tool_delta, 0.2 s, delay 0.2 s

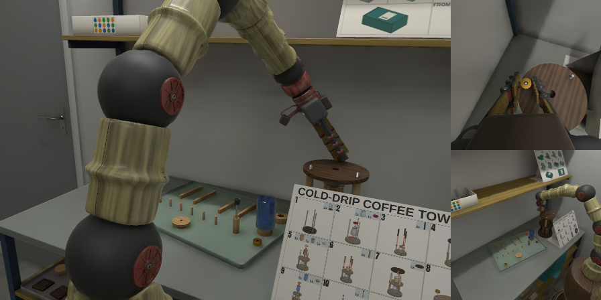R 329 281 960, 59 81 -2, -5 1 -100, 27. Base. Camera 1397, 1 28 96, 100 -2 0

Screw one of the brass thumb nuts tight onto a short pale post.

R501501499504500494512 B500500500
